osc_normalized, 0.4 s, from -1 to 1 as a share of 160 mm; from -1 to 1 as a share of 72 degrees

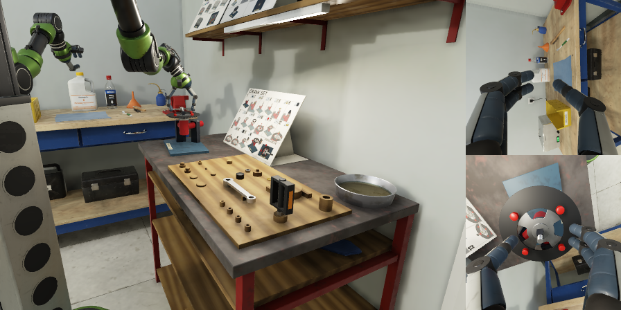R 665 -89 1040, 0 2 -100, -46 89 2, 81, tips 0 -50 145, 12 48 147, -12 48 147. L 611 414 1241, 90 33 -30, -29 -10 -95, 30, tips 0 24 145, 12 -23 146, -12 -23 146. Base. Camera -504 -705 1223, 91 29 -30, 31 -95 1

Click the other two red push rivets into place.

[-0.012, -0.006, -0.001, -0.001, 0.004, -0.300, -0.29, 0.000, 0.000, 0.000, 0.000, 0.000, 0.000, 0.000, 0.000, 0.000, 0.000, 0.000, 0.000, 0.000, 0.000, 0.000, 0.52, 0.000, 0.000, 0.000, 0.000, 0.000, 0.000, 0.000, 0.000, 0.000, 0.000, 0.000, 0.000]
